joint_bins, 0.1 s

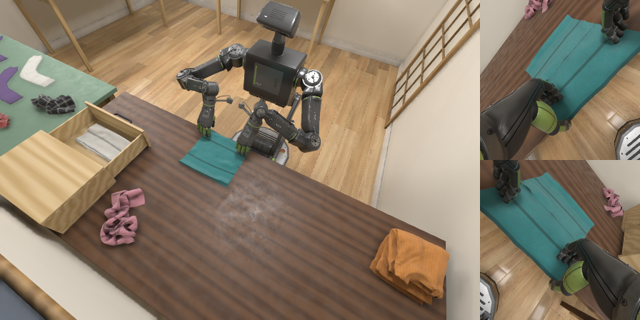R joints 62 44 -55 122 57 -97 52, 435 -148 20, -17 -4 -99, 96 21 -17, 45, tips 15 17 124, 21 77 125, 4 77 125, -13 78 122, -27 79 109. L joints 61 25 -55 116 47 -106 55, 439 60 20, -16 4 -99, -96 22 16, 45, tips 15 -17 125, 21 -77 125, 4 -77 125, -12 -77 122, -28 -80 109. Torso joints 245. Base. Camera 1057 329 886, -51 -24 -83, -49 87 5

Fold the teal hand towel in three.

127 129 128 131 125 128 132 119 128 128 128 128 128 128 128 128 128 128 128 128 128 128 128 128 131 126 132 128 132 129 119 128 128 128 128 128 128 128 128 128 128 128 128 128 128 128 128 128 128 128
